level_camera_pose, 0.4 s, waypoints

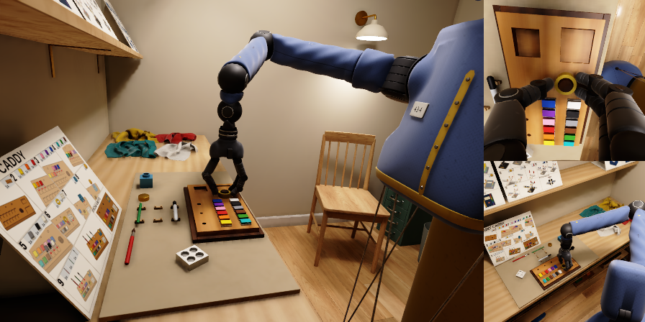R -31 373 872, -1 100 1, 96 1 26, 38, tips 0 -30 177, 15 29 178, -15 31 179. Base. Camera 1237, 2 30 96, 100 -8 0
R492593468499600501596501526038t500500500i500500500m500500500 B500500500

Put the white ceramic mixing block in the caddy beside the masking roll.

R492593468499600501596501526045t500496499i500504499m500503500
